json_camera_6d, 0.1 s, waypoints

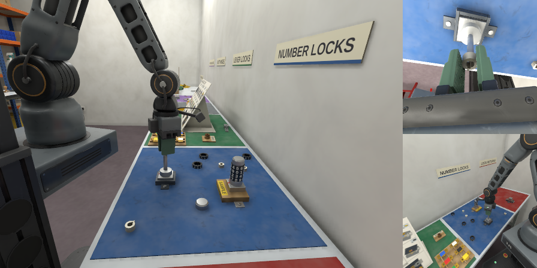R -104 43 572, -5 94 32, 47 31 -83, 19. Base. Camera 338, 5 -94 -32
{"arm": {"position": [-0.104, 0.043, 0.572], "rotation": [0.880, -0.109, 0.462, 0.472, 0.309, -0.826], "gripper": 0.019}, "base": [0.000, 0.000, 0.000]}

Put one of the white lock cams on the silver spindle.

{"arm": {"position": [-0.104, 0.055, 0.576], "rotation": [0.880, -0.110, 0.462, 0.472, 0.309, -0.826], "gripper": 0.000}, "base": [0.000, 0.000, 0.000]}
